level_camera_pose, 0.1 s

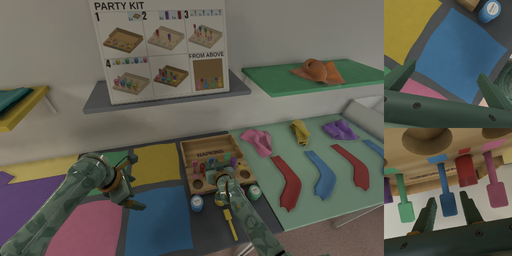R 94 611 430, -19 45 87, -98 0 -21, 42. L -198 539 255, 29 94 18, 53 -1 -85, 110. Base. Head -12 42. Camera 709, 0 67 74, 100 0 0
R523653358481545587402500479042 L450635314529594518553499415110 B500500500 E500500

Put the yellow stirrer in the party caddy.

R524653358
